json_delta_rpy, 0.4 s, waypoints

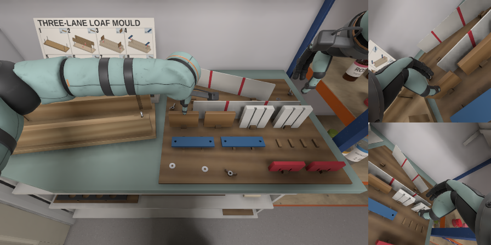R 465 -258 251, 1 0 -100, 98 -18 1, 36, tips 12 15 104, 18 64 105, 3 64 105. L 540 -3 102, 0 0 -100, -100 0 0, 30, tips 13 -18 104, 18 -60 106, 4 -61 106. Base. Head 0 40. Camera 164 -1 468, 65 0 -76, 0 -100 0

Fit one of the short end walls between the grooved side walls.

{"right": {"position": {"x": 0.2, "y": 1.9, "z": 0.3}, "thumb": {"thumb_x": -0.1, "thumb_y": 0.1, "thumb_z": 0.0}, "middle": {"middle_x": 0.0, "middle_y": 0.1, "middle_z": 0.0}}, "left": {"position": {"x": -2.0, "y": 3.1, "z": -37.1}, "grip": 0.38, "thumb": {"thumb_x": 0.0, "thumb_y": 0.3, "thumb_z": 0.3}, "index": {"index_x": 0.0, "index_y": 0.5, "index_z": -0.1}, "middle": {"middle_x": -0.5, "middle_y": -0.1, "middle_z": -0.2}}, "base": {"forward": 0.1, "left": 0.0, "turn_left": 0.0}, "head": {"pan": -0.1, "tilt": 0.0}}
